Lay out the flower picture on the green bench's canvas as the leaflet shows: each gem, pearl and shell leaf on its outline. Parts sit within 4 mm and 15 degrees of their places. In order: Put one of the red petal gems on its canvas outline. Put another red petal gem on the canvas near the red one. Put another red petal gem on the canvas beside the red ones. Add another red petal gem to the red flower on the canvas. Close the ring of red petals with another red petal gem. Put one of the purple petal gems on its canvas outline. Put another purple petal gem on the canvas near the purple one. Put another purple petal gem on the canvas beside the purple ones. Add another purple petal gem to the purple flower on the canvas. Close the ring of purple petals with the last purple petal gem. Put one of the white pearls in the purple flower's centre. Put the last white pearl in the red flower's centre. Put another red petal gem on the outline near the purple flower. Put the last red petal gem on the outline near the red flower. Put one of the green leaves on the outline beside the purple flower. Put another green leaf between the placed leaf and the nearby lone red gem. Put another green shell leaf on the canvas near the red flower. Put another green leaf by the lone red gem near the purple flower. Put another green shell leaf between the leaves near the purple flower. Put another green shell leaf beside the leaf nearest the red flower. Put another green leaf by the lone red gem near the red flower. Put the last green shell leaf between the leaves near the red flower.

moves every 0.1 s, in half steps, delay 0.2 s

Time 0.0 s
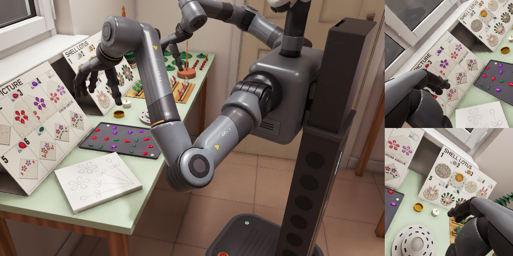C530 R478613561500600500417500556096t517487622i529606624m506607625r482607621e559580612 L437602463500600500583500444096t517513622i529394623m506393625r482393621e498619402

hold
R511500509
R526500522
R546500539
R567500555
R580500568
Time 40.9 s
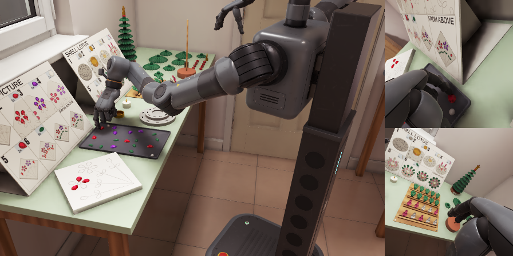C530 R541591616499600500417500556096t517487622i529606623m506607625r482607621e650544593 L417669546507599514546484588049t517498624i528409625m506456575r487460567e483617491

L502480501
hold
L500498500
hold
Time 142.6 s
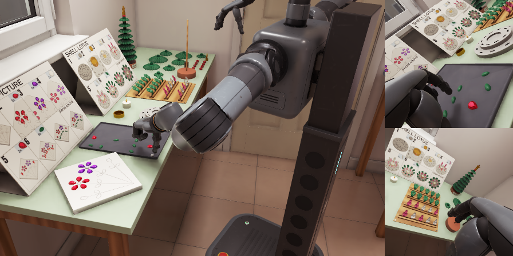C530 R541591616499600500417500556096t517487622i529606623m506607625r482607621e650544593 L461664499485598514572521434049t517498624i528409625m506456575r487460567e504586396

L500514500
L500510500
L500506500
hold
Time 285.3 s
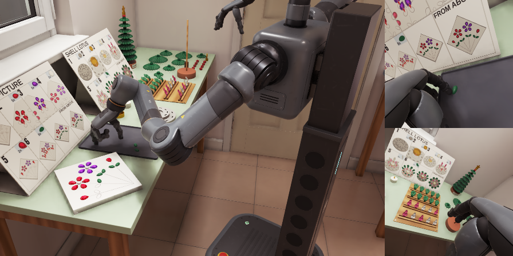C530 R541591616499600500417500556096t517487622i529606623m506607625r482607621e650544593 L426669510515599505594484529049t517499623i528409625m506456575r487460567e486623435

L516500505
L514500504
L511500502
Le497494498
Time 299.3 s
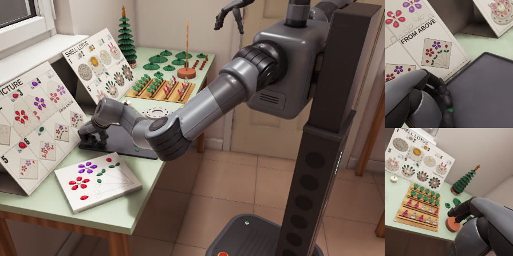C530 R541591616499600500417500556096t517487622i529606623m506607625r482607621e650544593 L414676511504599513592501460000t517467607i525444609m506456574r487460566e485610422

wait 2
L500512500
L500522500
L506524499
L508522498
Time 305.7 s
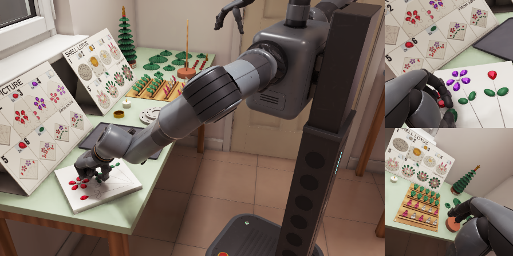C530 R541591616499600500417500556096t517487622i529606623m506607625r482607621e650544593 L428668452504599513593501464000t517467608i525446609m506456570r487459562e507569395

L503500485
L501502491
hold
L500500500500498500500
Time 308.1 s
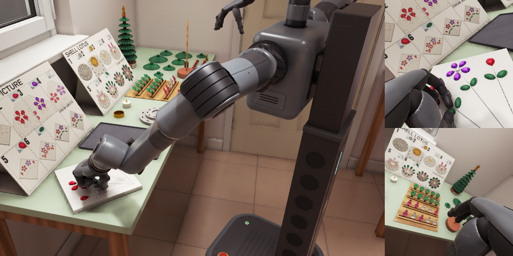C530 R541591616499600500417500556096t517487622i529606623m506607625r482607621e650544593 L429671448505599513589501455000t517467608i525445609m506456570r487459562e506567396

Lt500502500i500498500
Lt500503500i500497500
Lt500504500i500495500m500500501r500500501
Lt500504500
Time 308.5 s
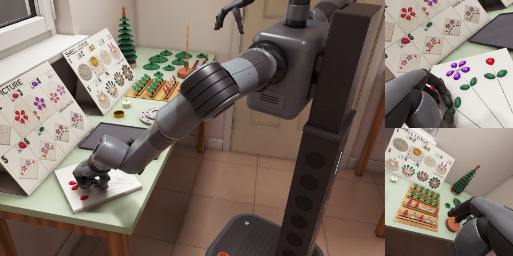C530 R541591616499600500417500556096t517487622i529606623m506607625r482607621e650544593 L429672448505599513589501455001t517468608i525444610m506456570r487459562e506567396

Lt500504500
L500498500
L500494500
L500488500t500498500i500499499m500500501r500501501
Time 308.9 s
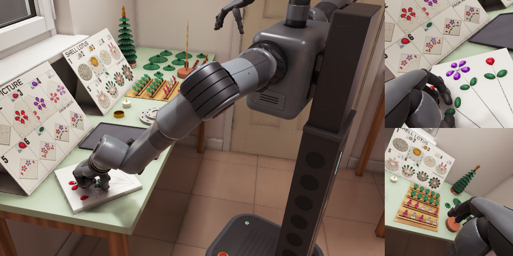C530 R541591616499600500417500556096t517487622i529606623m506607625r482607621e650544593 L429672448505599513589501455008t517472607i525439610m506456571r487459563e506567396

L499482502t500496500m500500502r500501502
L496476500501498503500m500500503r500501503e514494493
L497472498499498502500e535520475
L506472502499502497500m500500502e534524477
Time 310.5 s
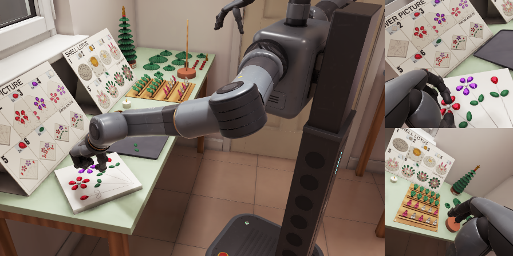C530 R541591616499600500417500556096t517487622i529606623m506607625r482607621e650543593 L429654448505599513590501455005t517469608i525438609m506456575r487460566e519573389

L500466500e518530495
L500474500e511528498
L500482500e508518498
L500490500e503506499
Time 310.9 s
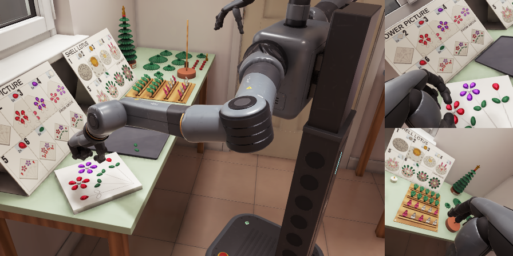C530 R541591616499600500417500556096t517487622i529606623m506607625r482607621e650544593 L429646448505599513589501455005t517469608i525438609m506456575r487460566e524580387

Le500500500
L500500500
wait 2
L501502503
L503506509e496512502
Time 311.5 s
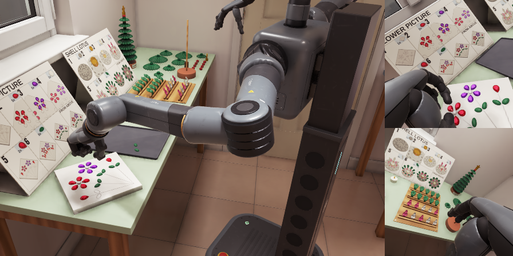C530 R541591616499600500417500556096t517487622i529606623m506607625r482607621e650544593 L429644448505599513589501455005t517469608i525438609m506456575r487460566e525582387

L509512520499502497500e499524502
L513518532498504496500e488532507
L517524544499506494500e485536509
L520526558499508494500e482546512
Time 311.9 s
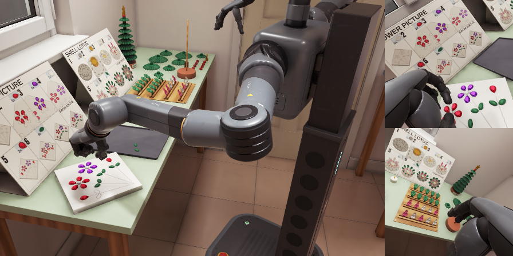C530 R541591616499600500417500556096t517487622i529606623m506607625r482607621e650544593 L430646451507599513589500454005t517469608i525438609m506456575r487460566e525584387

L524526570499510494500e476554518
L527524584498514496500e470558524
L529520595497516498500e464558529
L531510606496516500500e458556535
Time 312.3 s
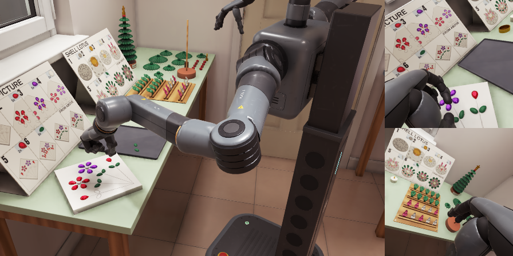C530 R541591616499600500417500556096t517487622i529606623m506607625r482607621e650544593 L434652464512599511585495448005t517469608i525438609m506456575r487460566e521594390

L534502613497518501500e454556542
L538494615498520503500e452552548
L538488610496518507500e451544550
L540480607496518509500e452538552
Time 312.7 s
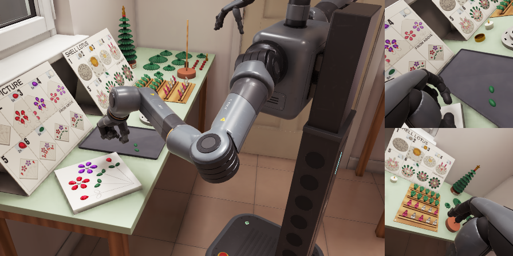C530 R541591616499600500417500556096t517487622i529606623m506607625r482607621e650544593 L441654488513599506578493437005t517469608i525438609m506456575r487460566e511606398

L540474600498518511500e454530553
L537472586498516511500e459522549
L534474572498514511500
L531476558499512509500
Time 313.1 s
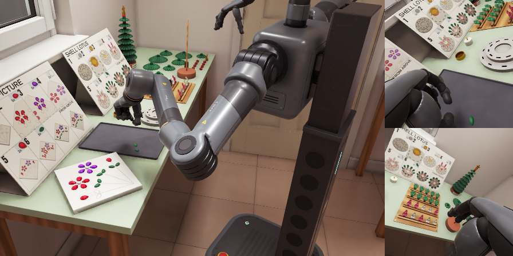C530 R541591616499600500417500556096t517487622i529606623m506607625r482607621e650544593 L449649511507600501569496428005t517469608i525438609m506456575r487460566e501614409

L525480542500508507500
L516486527501506506500
L507492514
hold
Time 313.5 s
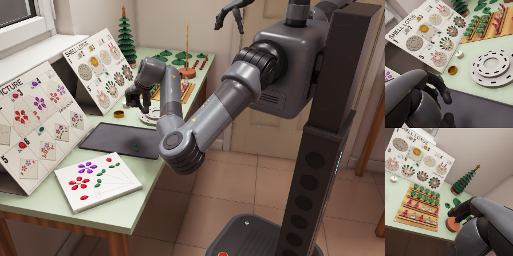C530 R541591616499600500417500556096t517487622i529606623m506607625r482607621e650544593 L455645522500600500563500423005t517469608i525438609m506456575r487460566e494617417

hold
hold
L497510493500484500500t500501500i500499500
L494520487501466498500
L492532483502452497500
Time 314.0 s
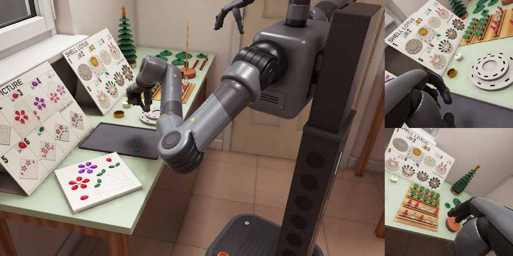C530 R541591616499600500417500556096t517487622i529606623m506607625r482607621e650544593 L456644523500600500563500422005t517469608i525438609m506456575r487460566e493617419

L490542479502444497500
L487548475503442499500
L489550474503442499500
L490554472503442499500
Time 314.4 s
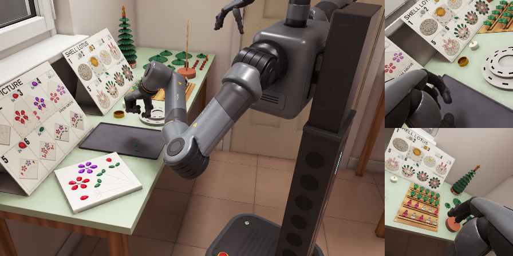C530 R541591616499600500417500556096t517487622i529606623m506607625r482607621e650544593 L454651520502600502584499446006t517470608i525438609m506456575r487460566e497623420

L488552471503442499500
L489550474503442499500
L489546476503444499500
L493538481502454501500e513524525
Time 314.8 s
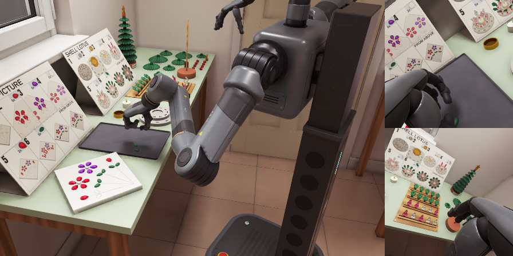C530 R541591616499600500417500556096t517487622i529606623m506607625r482607621e650544593 L452662514501600505599500487006t517470608i525438609m506456575r487460566e504631423

L496526488502464501500
L497512493500480500500
hold
hold
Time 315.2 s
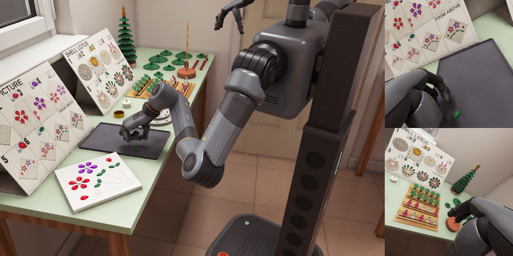C530 R541591616499600500417500556096t517487622i529606623m506607625r482607621e650544593 L450670510499600507598500522006t517470608i525438609m506456575r487460566e508637428

hold
L500512500
L502526501
L502526501
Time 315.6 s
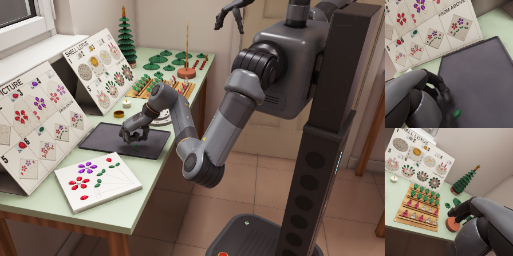C530 R541591616499600500417500556096t517487622i529606623m506607625r482607621e650544593 L450670510499600507597500525006t517470608i525438609m506456575r487460566e508638429

L500518500
L500512500
L500508500
L500504500500498500500
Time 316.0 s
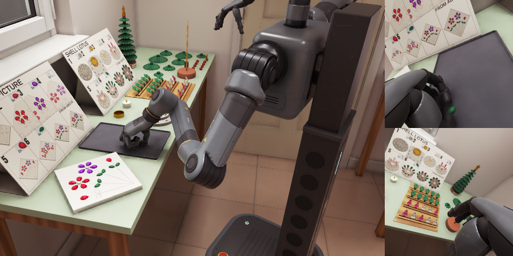C530 R541591616499600500417500556096t517487622i529606623m506607625r482607621e650544593 L450675510499600507597499525006t517470608i525438609m506456575r487460566e509638429

hold
hold
Lt501495501i500504501
hold
Li499505500
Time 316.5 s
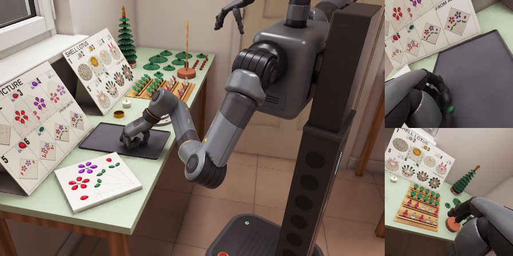C530 R541591616499600500417500556096t517487622i529606623m506607625r482607621e650544593 L450676510499600507597500525006t517469607i525438608m506456575r487460566e509638429

Lt500497500i500505500
Li500505500
Lt500502499i500501499
Lt500501499m500500498r500500499
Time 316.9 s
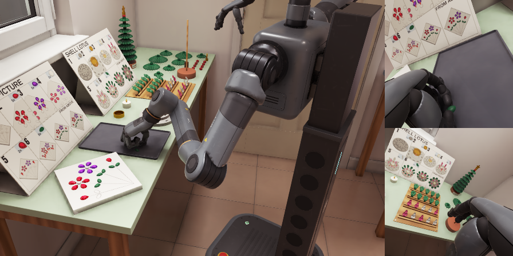C530 R541591616499600500417500556096t517487622i529606623m506607625r482607621e650544593 L450675510498600507597500525000t518465608i525442609m506456575r487460566e509638429

Lm500500497r500499498
L501502498500506500500t500499500i500502500
L501502498500512500500m500500498r500500498
L500500500500518500500
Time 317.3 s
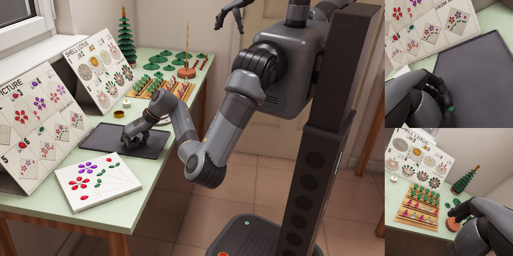C530 R541591616499600500417500556096t517487622i529606623m506607625r482607621e650544593 L450676510499600507597500526000t517466607i525443608m506456573r487460565e509638429

L500502500500524500500
L500502500500528500500
L500502500500528500500e492476471
L500502500500526500500
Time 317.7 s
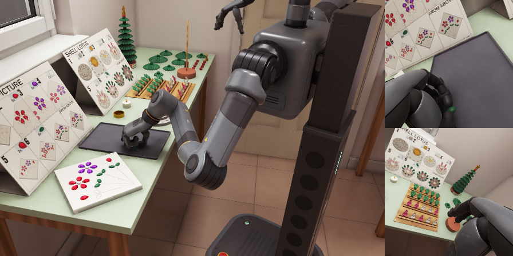C530 R541591616499600500417500556096t517487622i529606623m506607625r482607621e650544593 L450676510499600507599500515000t517466607i525444609m506456571r487460564e509636425

L498502499500526500500
L498502499500528500500
L500502500500528500500
L500502500500526500500
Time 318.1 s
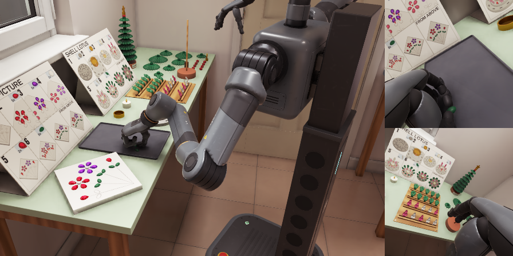C530 R541591616499600500417500556096t517487622i529606623m506607625r482607621e650544593 L450676510501600507600500493000t517466607i525444609m506456571r487460563e508632420

L498502499500526500500
L498502499500528500500
L500502500500528500500
L500502500500526500500e487470480
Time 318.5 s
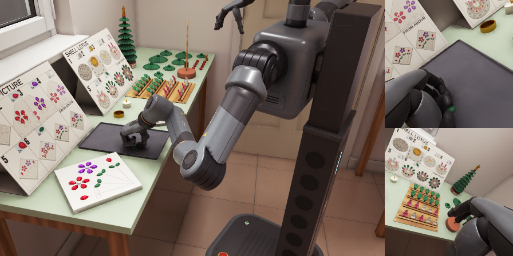C530 R541591616499600500417500556096t517487622i529606623m506607625r482607621e650544593 L450676510502600506596500473000t517466607i525444609m506456571r487460563e507627415

L500502500501526498500
L500502500501524498500
L498502499500520500500
L498502499500514500500
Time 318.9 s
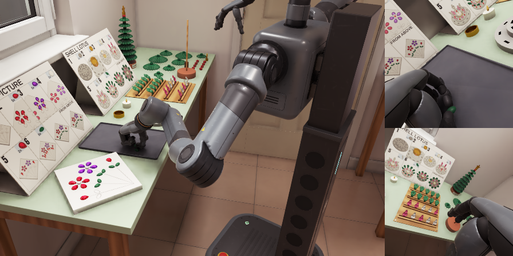C530 R541591616499600500417500556096t517487622i529606623m506607625r482607621e650544593 L449676510503600506589500454000t517466607i525444609m506456571r487460563e504621411

hold
hold
Lt500499500
Li500501500
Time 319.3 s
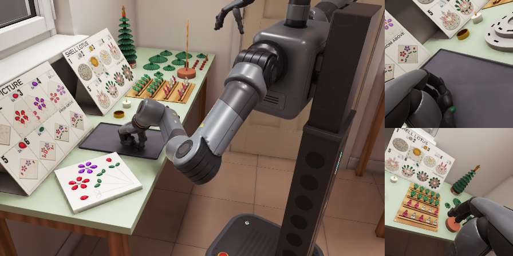C530 R541591616499600500417500556096t517487622i529606623m506607625r482607621e650544593 L449676510504600506583500445000t517466607i525444609m506456571r487460563e502618410

Lt500501500i500499500
Lt500502500i500498500
Lt500503500i500497500
Lt500504500i500497500
Lt500505501i501496501
Li501496501
L500500500t500503501
L500496500i500497500
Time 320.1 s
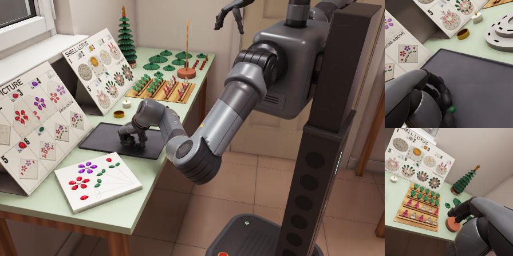C530 R541591616499600500417500556096t517487622i529606623m506607625r482607621e650544593 L449676509504600506584500445005t518470607i525441609m506456571r487460563e503618410

L500492500t500502500i500498500
L502484501t499500500i500498500m500500501r500500501
L502476501t500498500i500499500m500500502r500500502
L500466500500498500500i500501500m500500503
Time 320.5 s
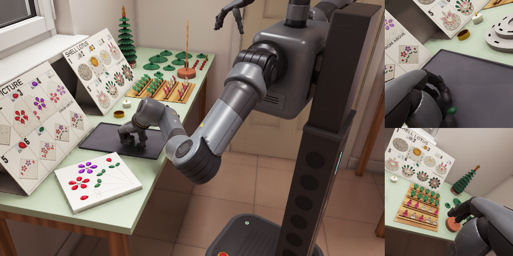C530 R541591616499600500417500556096t517487622i529606623m506607625r482607621e650544593 L449675509504600506584500445009t518473608i525437609m506456571r487460563e502617410

L500460500502496501500t500498500i500501500r500500502
L500474500503494499500
L500490500503494499500m500500501
L500498500501496498500
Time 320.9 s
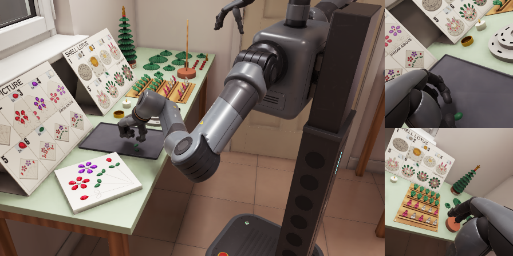C530 R541591616499600500417500556096t517487622i529606623m506607625r482607621e650544593 L449667510504600507585500447007t517471608i525437609m506456574r487460566e502615409

hold
hold
L501500498502496501500
L501500498503494499500
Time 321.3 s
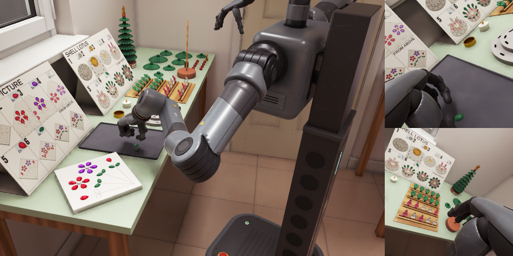C530 R541591616499600500417500556096t517487622i529606623m506607625r482607621e650544593 L449667510504600508586500449006t517470608i525437609m506456575r487460566e502615409

L501500498503492499500
L500500500503492499500
L500500500503492499500
L500500500503492499500
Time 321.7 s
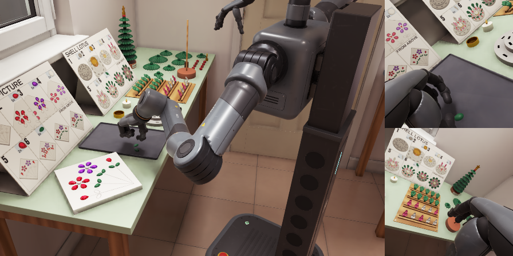C530 R541591616499600500417500556096t517487622i529606623m506607625r482607621e650544593 L450667509504599510588501453006t517470608i525437609m506456575r487460566e503616409

L502504501503492499500
L502508501503492499500
L501516498503494499500
L501518498503496499500
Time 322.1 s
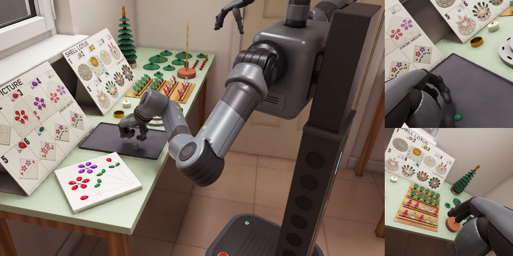C530 R541591616499600500417500556096t517487622i529606623m506607625r482607621e650544593 L450667510504599512591501459006t517470608i525437609m506456575r487460566e504619409

L500512500
L500504500500498500500
hold
hold
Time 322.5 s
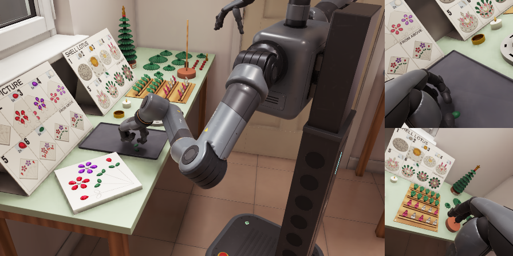C530 R541591616499600500417500556096t517487622i529606623m506607625r482607621e650544593 L450670510504599514592501461006t517470608i525437609m506456575r487460566e506621410

L500512500500502500500
L500524500
L500526500
L500520500
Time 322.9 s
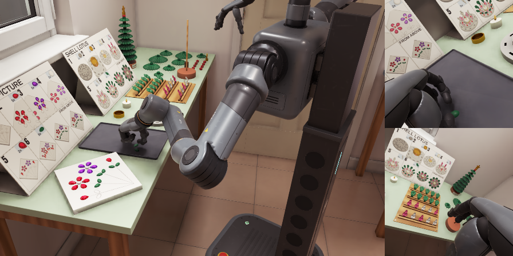C530 R541591616499600500417500556096t517487622i529606623m506607625r482607621e650544593 L450672510504599513592501461006t517470608i525437609m506456575r487460566e506621410

L500512500
L500508500
hold
hold
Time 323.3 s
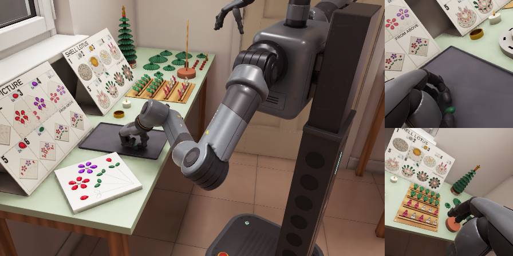C530 R541591616499600500417500556096t517487622i529606623m506607625r482607621e650544593 L450676510504599513592501461006t517470607i525437609m506456575r487460566e507623410

hold
Lt500496501i500505500
hold
Li499505500
Lt500497500i500505500
Li500505500
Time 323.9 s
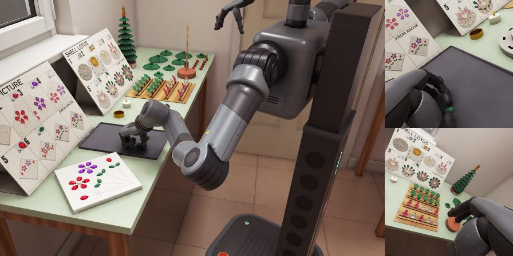C530 R541591616499600500417500556096t517487622i529606623m506607625r482607621e650544593 L450676510504599513592501461002t517468607i525441609m506456575r487460566e507623411

Lt500502500i500501500
Lt500500499i500501498m500500499r500500499
Lm500500497r500500498
Lt500498500i500503499r500500497
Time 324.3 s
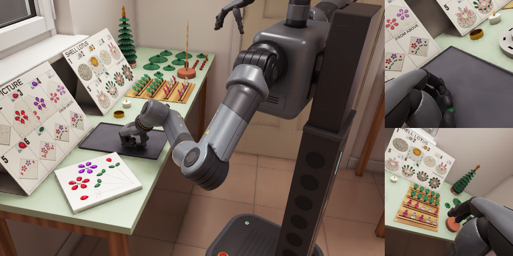C530 R541591616499600500417500556096t517487622i529606623m506607625r482607621e650544593 L450676510504599513592502461000t517467607i525444609m506456575r487460566e507623411

Lm500500497
hold
hold
L500516500
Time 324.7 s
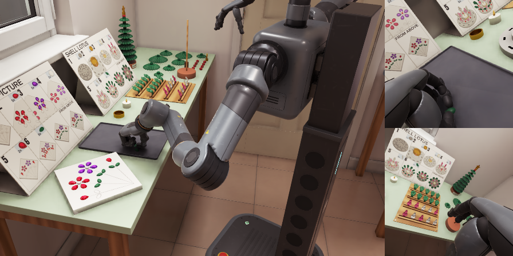C530 R541591616499600500417500556096t517487622i529606623m506607625r482607621e650544593 L450676510504599513592502461000t517467607i525444609m506456571r487460563e507623411

L501524498i500502499r500499499
L504526498
L507526497
L509524497
L511524498e505500496
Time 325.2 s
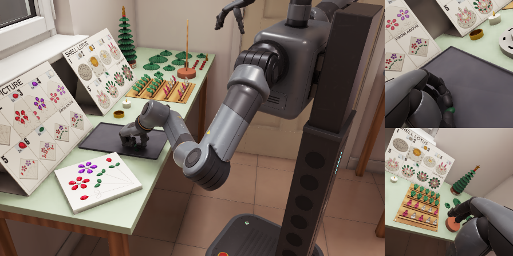C530 R542591616499600500417499556096t517487622i529606623m506607625r482607621e650544593 L450676510503599514592503461001t517467606i525444609m506456571r487459562e508623411

L511524498
L511524498
hold
hold
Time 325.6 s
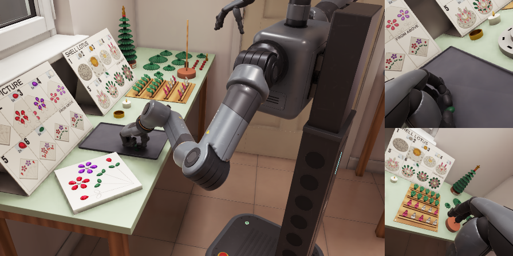C530 R541591616499600500417499556096t517487622i529606623m506607625r482607621e650544593 L451676510503599514592503461000t517466606i525443608m506456571r487459562e508623410

hold
L507520497
L507516497
L507512497
L507508497
L504504498
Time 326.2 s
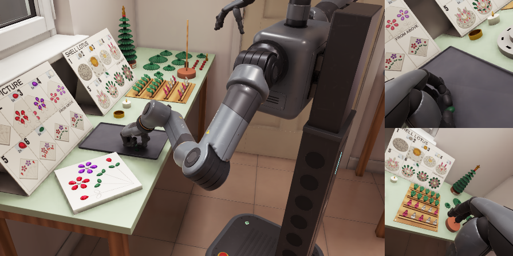C530 R541591616499600500417500556096t517487622i529606623m506607625r482607621e650544593 L451676510503599514592502461000t517466606i525443609m506456571r487459562e508623410

L502500497
L501496498
L501494498
hold
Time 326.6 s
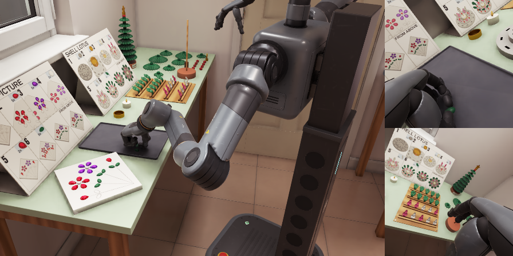C530 R541591616499600500417500556096t517487622i529606623m506607625r482607621e650544593 L452676510504599513592501461000t517466607i525444609m506456571r487459562e508622410

hold
Lt501498499
hold
L500498500
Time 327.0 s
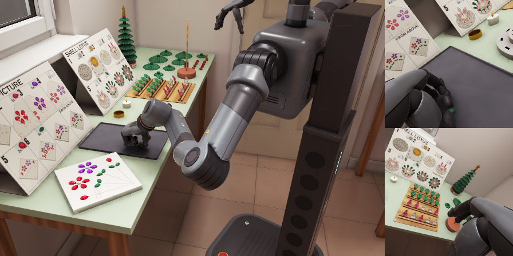C530 R541591616499600500417500556096t517487622i529606623m506607625r482607621e650544593 L452675509504599513592501461000t517467608i525445609m506456571r487459562e508622410

L500496500t500498499
L500494500
L500494500
L500494500
